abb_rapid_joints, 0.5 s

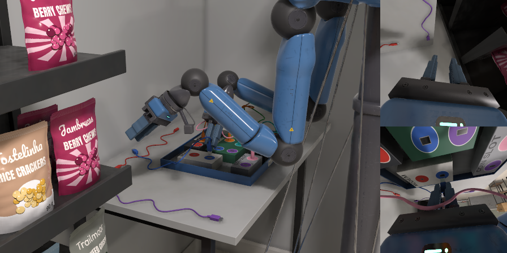R joints -32 1 115 30 -95 -50, 371 97 890, 0 59 -81, -100 0 0, 14. L joints 29 -6 140 0 -86 -34, 450 418 1009, 66 36 -66, -7 90 42, 32. Torso joints 663. Base. Camera -293 1459 1468, 45 -83 -33, -88 -48 -1
T_ROB_R: MoveAbsJ [-32.0,0.7,115.4,30.0,-94.5,-49.6], vmax, fine, tool0;
T_ROB_R: g_MoveTo 13.8;
T_ROB_L: MoveAbsJ [28.8,-5.8,140.0,0.3,-85.6,-34.4], vmax, fine, tool0;
T_ROB_L: g_MoveTo 31.6;
Set_torso [662.6];
Set_base [0.0,0.0,0.0];

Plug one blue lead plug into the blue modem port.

T_ROB_R: MoveAbsJ [-32.0,0.1,114.2,29.8,-92.9,-50.5], vmax, fine, tool0;
T_ROB_R: g_MoveTo 0.0;
Set_base [-0.2,0.2,0.0];
